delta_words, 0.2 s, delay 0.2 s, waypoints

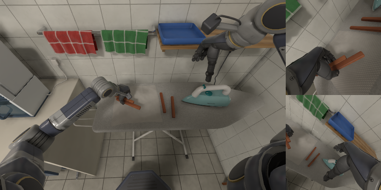R 210 250 337, 0 100 0, -7 0 100, 96, tips 15 -12 123, 21 106 124, 4 106 125, -13 107 122, -28 104 102. L -105 539 414, 0 100 0, -39 -1 -92, 32, tips 15 -21 124, 21 -67 126, 4 -68 125, -13 -69 122, -28 -90 109. Base. Camera 1494, 0 77 64, 100 0 0

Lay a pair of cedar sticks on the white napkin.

R right 0 tipaway 0t500500500 L right 32 down 11 near 3 ccw 15 close 14t500486497i500509498m500503499r500503499l500500500 B500499500
